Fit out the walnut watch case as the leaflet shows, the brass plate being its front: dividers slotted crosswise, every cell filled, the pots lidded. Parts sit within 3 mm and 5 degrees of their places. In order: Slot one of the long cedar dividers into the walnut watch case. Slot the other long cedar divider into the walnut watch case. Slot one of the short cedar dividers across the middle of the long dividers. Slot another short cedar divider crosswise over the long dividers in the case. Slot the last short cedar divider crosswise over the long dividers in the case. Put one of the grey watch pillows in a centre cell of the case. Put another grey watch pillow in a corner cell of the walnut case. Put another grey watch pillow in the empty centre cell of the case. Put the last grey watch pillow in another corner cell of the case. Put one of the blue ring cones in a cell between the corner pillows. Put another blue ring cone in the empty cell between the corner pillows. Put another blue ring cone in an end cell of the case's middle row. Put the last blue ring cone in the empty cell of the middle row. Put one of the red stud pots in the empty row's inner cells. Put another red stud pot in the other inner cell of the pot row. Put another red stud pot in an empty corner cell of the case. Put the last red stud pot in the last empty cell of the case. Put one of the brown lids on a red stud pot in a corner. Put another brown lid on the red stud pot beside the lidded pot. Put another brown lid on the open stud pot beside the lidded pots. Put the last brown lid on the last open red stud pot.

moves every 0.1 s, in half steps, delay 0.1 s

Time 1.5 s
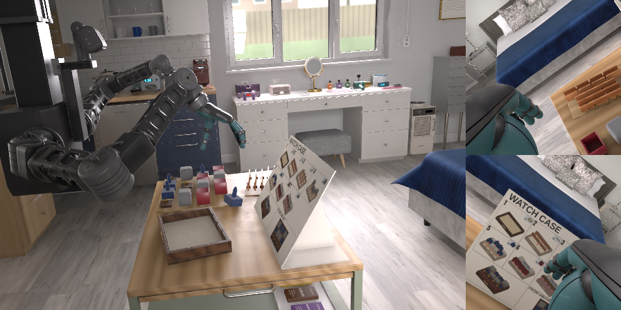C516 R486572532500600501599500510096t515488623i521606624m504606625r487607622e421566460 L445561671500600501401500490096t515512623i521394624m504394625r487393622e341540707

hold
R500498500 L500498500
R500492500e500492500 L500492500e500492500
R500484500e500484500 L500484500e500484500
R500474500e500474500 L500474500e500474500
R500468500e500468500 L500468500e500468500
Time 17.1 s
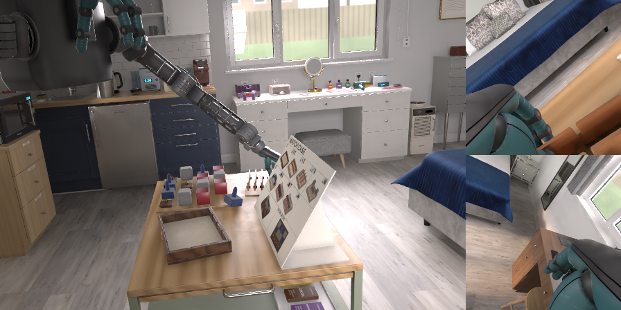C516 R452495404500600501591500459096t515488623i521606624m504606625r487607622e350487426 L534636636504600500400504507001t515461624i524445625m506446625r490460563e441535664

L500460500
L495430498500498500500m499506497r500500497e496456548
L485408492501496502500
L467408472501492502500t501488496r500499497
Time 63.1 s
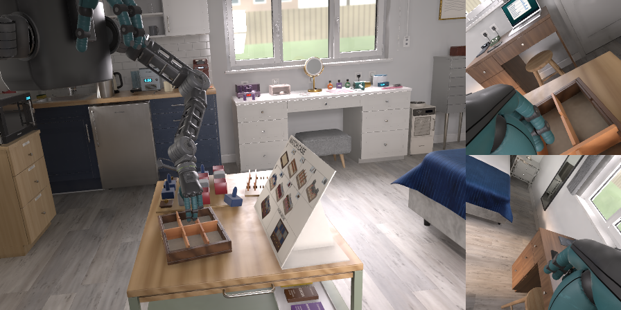C516 R452495404500600501591500459096t515488623i521606624m504606625r487607622e350487426 L459624530501600492462507592013t515468624i524439626m506439625r490459565e458534635

L544480594501470502500e488478582
L547494600501472502500e484474579
L550500600500472500500e481474574
L549502599500474500500
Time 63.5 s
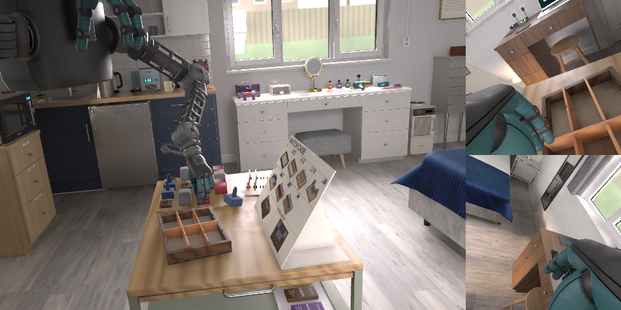C516 R452495404500600501591500459096t515488623i521606624m504606625r487607622e350487426 L467617547502600493444507583013t515468624i524439626m506439625r490459565e456529651

L550504600501474502500
L550502600501474502500
L550502600503472501500
L549502599502472499500
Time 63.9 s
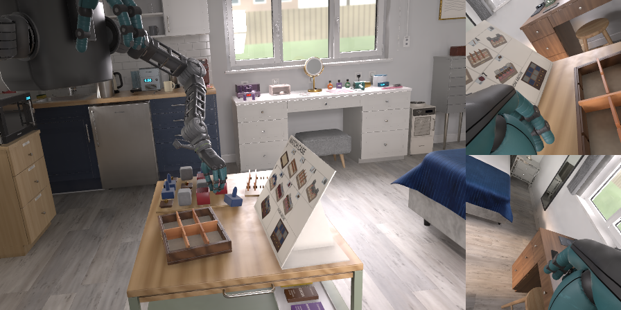C516 R452495404500600501591500459096t515488623i521606624m504606625r487607622e350487426 L477617568503600494430506571013t515468624i524439626m506439625r490459565e451524665

L549502599500474500500e481466544
L550502600501474502500e483462541
L551502602503474501500e483464536
L550502600503474501500e482468535
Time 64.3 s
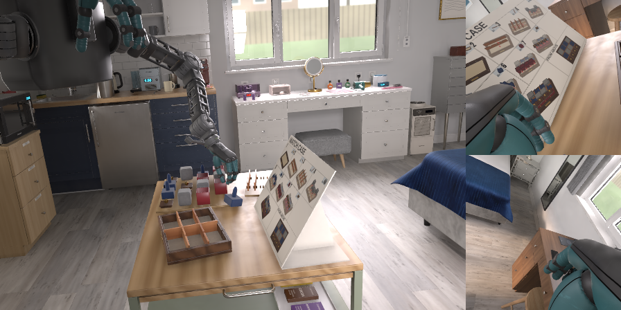C516 R452495404500600501591500459096t515488623i521606624m504606625r487607622e349487426 L487617588504600495418506557013t515468624i524439626m506439625r490459565e447517674

L548502601500474500500e484470529
L550502600500472500500
L550502600501472502500
L549502599503474501500
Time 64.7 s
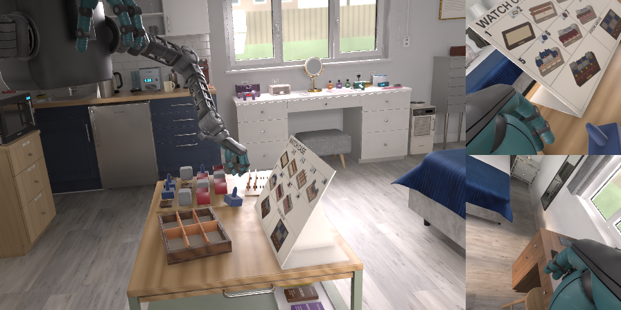C516 R452495404500600501591500459096t515488623i521606624m504606625r487607622e349486426 L497617609504600497409505541013t515468624i524439626m506439625r490459565e443511681

L550500600503474501500
L550502600502474499500
L548510592500474500500
L539524581500474500500
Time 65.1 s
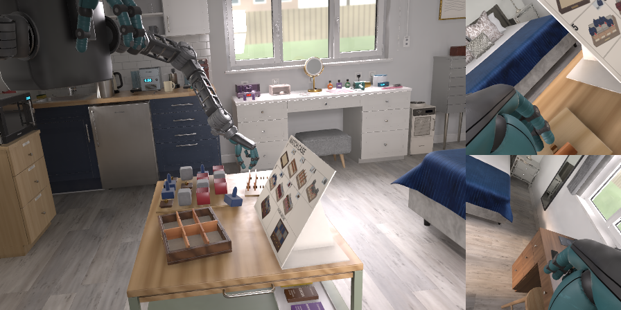C516 R452495404500600501591500459096t515488623i521606624m504606625r487607622e349487426 L508618629504600498403505523013t515468624i524439626m506439625r490459565e441507684

L528536555501476502500
L516544530503480501500
L505536509502488499500
L499520503
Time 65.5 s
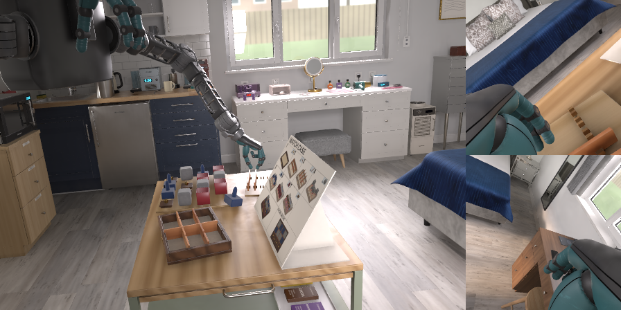C516 R452495404500600501591500459096t515488623i521606624m504606625r487607622e349487426 L514624641504600499400504507013t515468624i524439626m506439625r490459565e441510682

hold
hold
hold
L503512496500502500500e510504493
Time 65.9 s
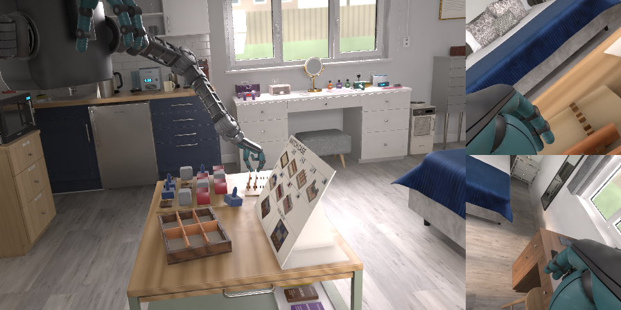C516 R452495404500600501591500459096t515488623i521606624m504606625r487607622e349487426 L514626642505600500400505505013t515468624i524439626m506439625r490459565e441512681

L505524497e510514485
L504530495500502500500
L499530498
L499530498
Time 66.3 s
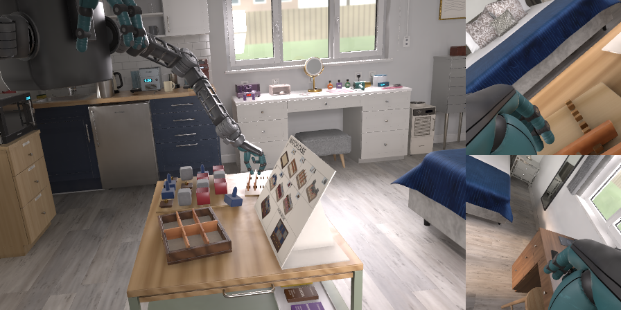C516 R452495404500600501591500459096t515488623i521606624m504606625r487607622e350487426 L515630641505600499400505506013t515468624i524439626m506439625r490459565e443514679

L500526500
L500516500
hold
L501500502
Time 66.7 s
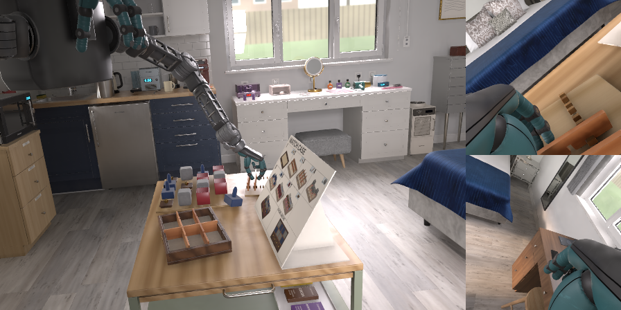C516 R452495404500600501591500459096t515488623i521606624m504606625r487607622e349487426 L514635641504600499400504506013t515468624i524439626m506439625r490459565e443518677

hold
hold
hold
Lt500496500i500506500m500505500
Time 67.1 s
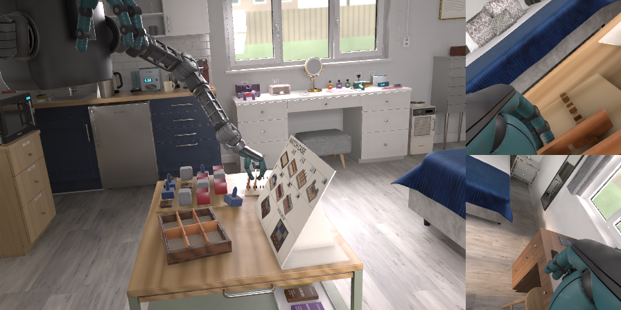C516 R452495404500600501591500459096t515488623i521606624m504606625r487607622e349487426 L514635641504600500400505506013t515468624i524439626m506439625r490459565e443518677

hold
Lt500496500i500506500m500505500
Lt500496500i500506499m500505499
Lt500496500i500505500m500505500
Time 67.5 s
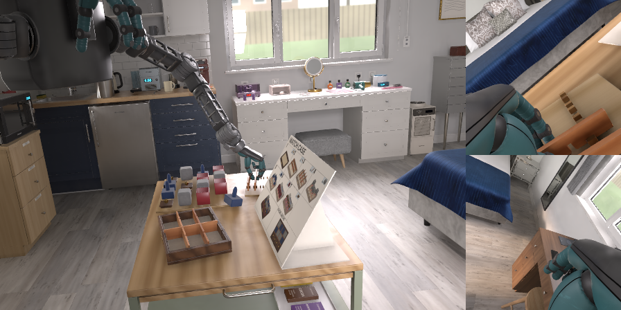C516 R452495404500600501591500459096t515488623i521606624m504606625r487607622e349487426 L514635641504600500400505506004t515464624i524445626m506444625r490459565e443518677

Lt500499500i500502500m500501500
Lt500495498i499502499m500501499
Lt501490496i498504497m500503497r500500497
L500490500t501488495i498505497m500504497
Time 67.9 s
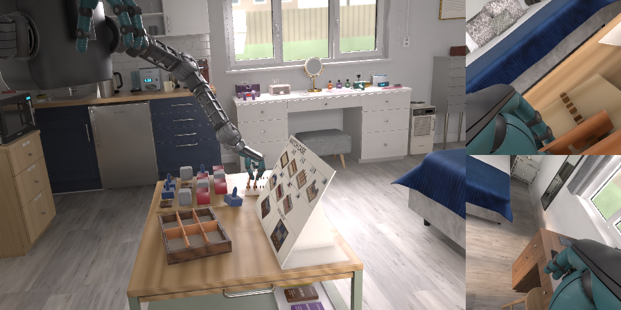C516 R452495404500600501591500459096t515488623i521606624m504606625r487607622e349487426 L514635641505600500400505506002t515463624i524447626m506446625r490459565e443518677

L500464500t501490497
L499432498500506500500t501490497i499506498m499505498r500500497
L493406490500518500500
L478404469502528499500r500500497
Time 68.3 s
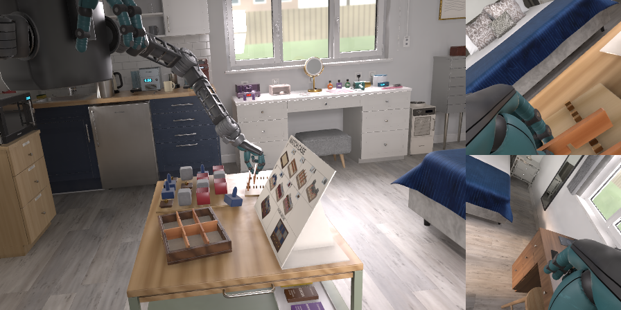C516 R452495404500600501591500459096t515488623i521606624m504606625r487607622e349487426 L514626641505600500400505509001t515462624i523446625m506446625r490459562e442513680

L460426440502534499500
L445456416500536500500r500499497
L439478404500534500500
L437492400499530498500
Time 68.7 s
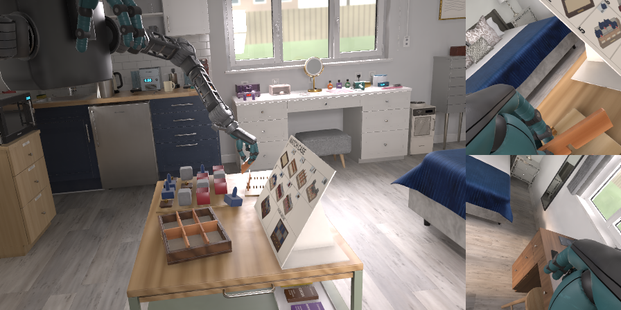C516 R452495404500600501591500459096t515488623i521606624m504606625r487607622e349487426 L506613628505600500405505532001t515462624i524447625m506446625r490459558e440503686

L436498398499528498500r500499498
L436500398499528498500e516522482
L437498400502530499500
L438498399502530499500
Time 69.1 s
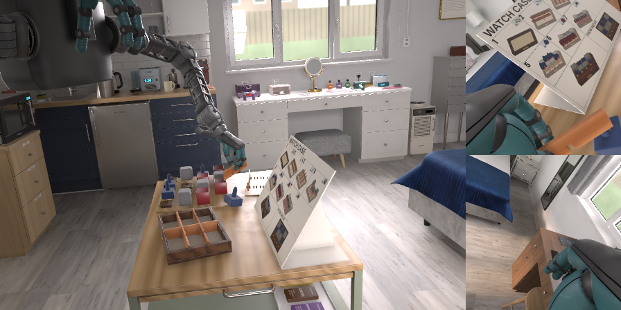C516 R452495404500600501591500459096t515488623i521606624m504606625r487607622e349487426 L493612607506600499414506550001t515462624i524447625m506446625r490458556e442506684

L437498400500530500500
L437500400499528498500
L437498400499528498500
L436498398502530499500e525538454
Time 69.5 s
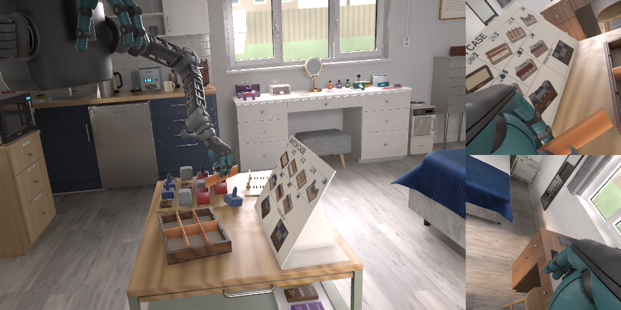C516 R452495404500600501591500459096t515488623i521606624m504606625r487607622e350487426 L480612587507600498425506566001t515462624i524447625m506446625r490458556e445513678

L437498400502530499500e527536449
L438498399501530497500e527538445
L435500401499528498500e524540439
L437500400499528498500
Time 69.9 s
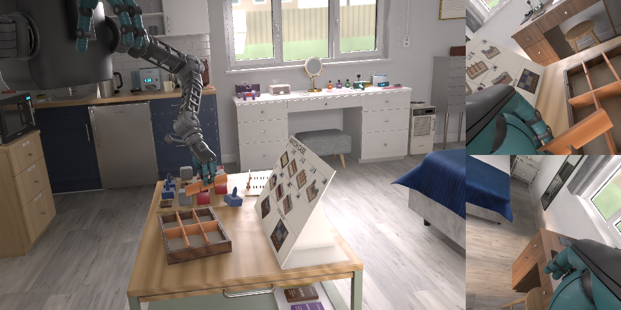C516 R452495404500600501591500459096t515488623i521606624m504606625r487607622e350487426 L467612567507600498441506580001t515462624i524447625m506446625r490458556e450521668

L438502402502530499500
L443516412502530499500
L457534433502528499500
L472548456499526498500
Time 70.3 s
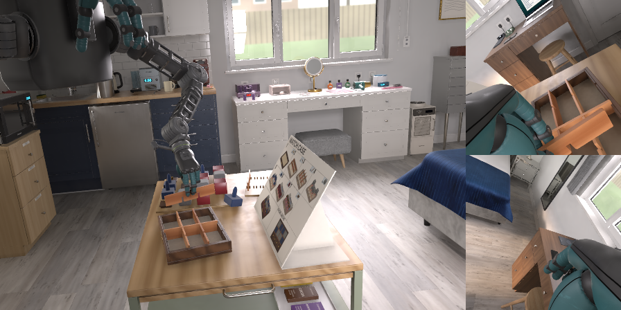C516 R452495404500600501591500459096t515488623i521606624m504606625r487607622e350487426 L455615548507600497458506591001t515462624i524447625m506446625r490458556e454529654

L486552478499520498500
L495544491500514500500
L499524498
hold
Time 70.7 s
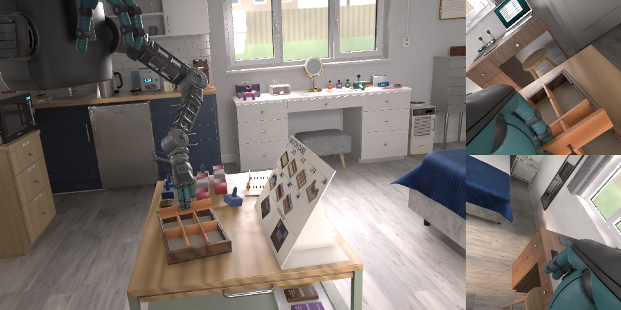C516 R452495404500600501591500459096t515488623i521606624m504606625r487607622e350487426 L452624543507600497470506595001t515462624i524447625m506446625r490458556e454533647

hold
hold
L501508502499498498500e500502496
L503516501501496497500e494508494
L502518499e493510495
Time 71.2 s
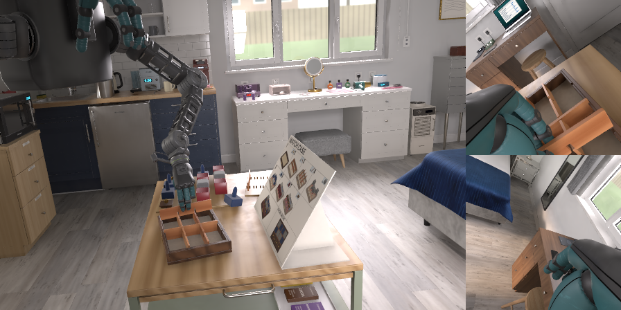C516 R452495404500600501591500459096t515488623i521606624m504606625r487607622e350487426 L453625543508600496470506595001t515462624i524447625m506446625r490458556e454534646

L502514499e494510497
L502512499e496506497
L500510500498498501500e496506497
L499506498
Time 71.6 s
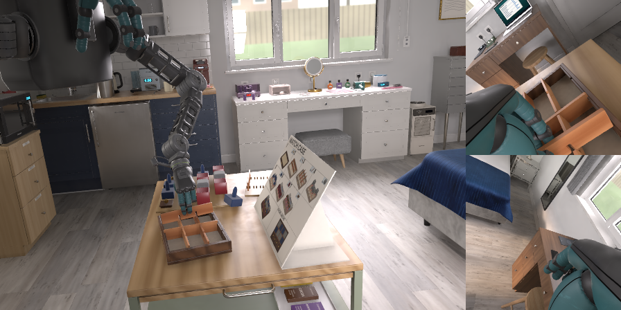C516 R452495404500600501591500459096t515488623i521606624m504606625r487607622e350487426 L453628543509600497469506595001t515462624i524447625m506446625r490458556e453535645

hold
hold
L497500499
L496502500
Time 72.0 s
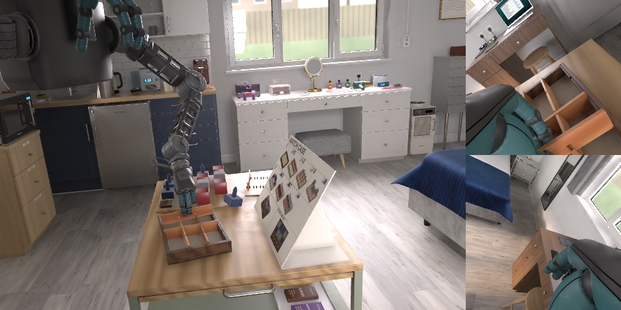C516 R452495404500600501591500459096t515488623i521606624m504606625r487607622e350487426 L453629543508600496468506594001t515462624i524447625m506446625r490458556e453536645

L497504499498500501500
L500508500497500504500
L498508501498500505500
L499506503498498505500
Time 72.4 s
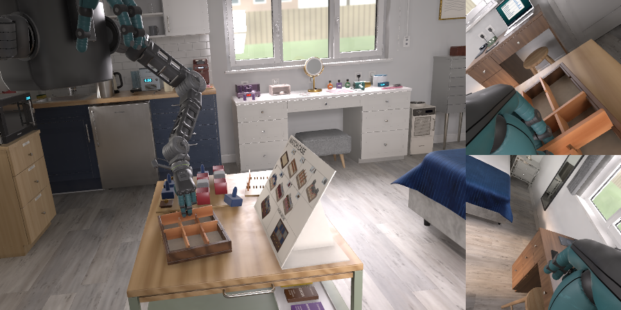C516 R452495404500600501591500459096t515488623i521606624m504606625r487607622e350487426 L453630543507600495468507594001t515462624i524447625m506446625r490458556e452536645

hold
hold
hold
L497494499503500496500
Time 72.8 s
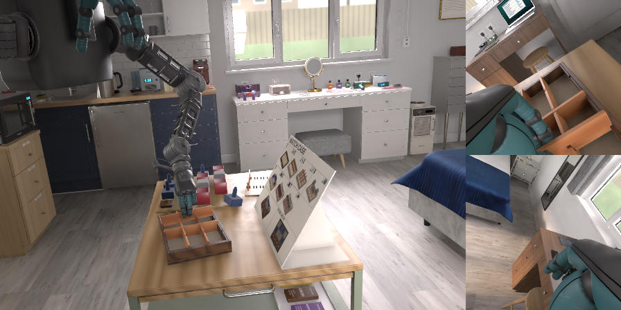C516 R452495404500600501591500459096t515488623i521606624m504606625r487607622e350487426 L453630543505600495467507594001t515462624i524447625m506446625r490458556e452536645

L496488497505500493500
L496488497
hold
L501500502
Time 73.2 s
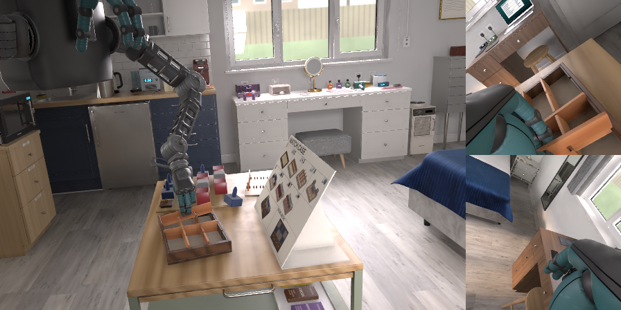C516 R452495404500600501591500459096t515488623i521606624m504606625r487607622e350487426 L452628543508600497467506594001t515462624i524447625m506446625r490458556e452536645

hold
hold
L500502500497500506500
L501504502494502515500
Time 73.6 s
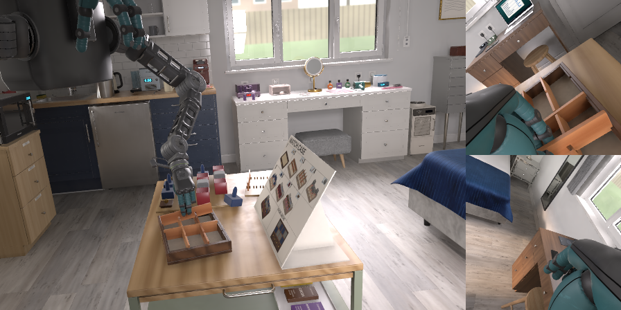C516 R452495404500600501591500459096t515488623i521606624m504606625r487607622e350487426 L452629543508600497467506594001t515462624i524447625m506446625r490458556e452536645

L503506501494502515500t503489497i499506498r500499500
L503506501496500509500
L500506500498500505500
L500506500498502505500
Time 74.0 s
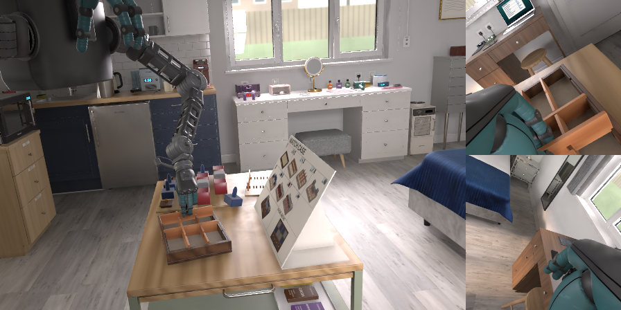C516 R452495404500600501591500459096t515488623i521606624m504606625r487607622e350487426 L453630543500600493467506594001t515462624i524447625m506446625r490457556e453535645

hold
hold
hold
L497504499502500499500
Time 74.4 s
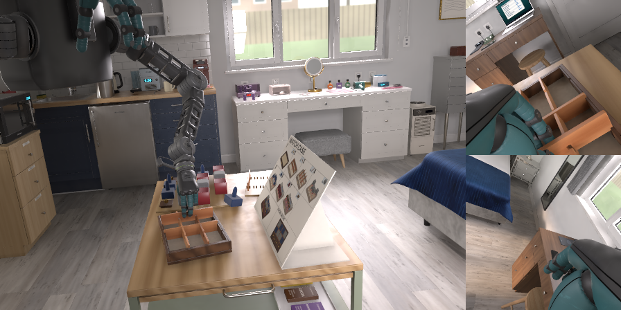C516 R452495404500600501591500459096t515488623i521606624m504606625r487607622e350487426 L453630543498600493468506594001t515462624i524447626m506446625r490457556e454534645

L499510498
L499518498502500499500
L497522499
L497522499
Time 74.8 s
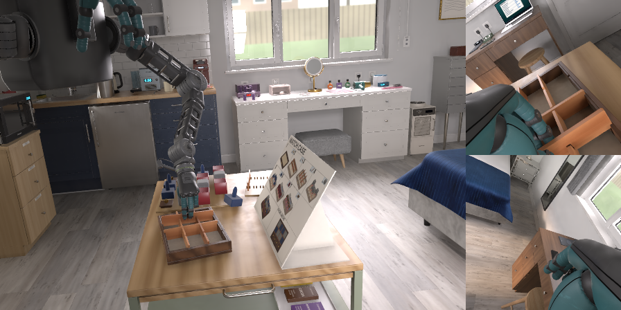C516 R452495404500600501591500459096t515488623i521606624m504606625r487607622e350487426 L453632543499600494468505595001t515462624i524447625m506446625r490457556e454535644

L497518499
L497512499
hold
hold
